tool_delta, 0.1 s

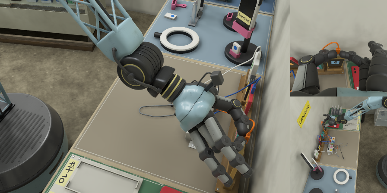R 214 534 369, 81 41 -41, -43 -5 -90, 5, tips 0 -16 159, 30 97 175, 0 12 161, -30 98 175. Camera 721, 0 73 68, 100 1 0

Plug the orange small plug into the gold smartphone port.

R500499500501500501495t500523484i500500500m500466474r500499500
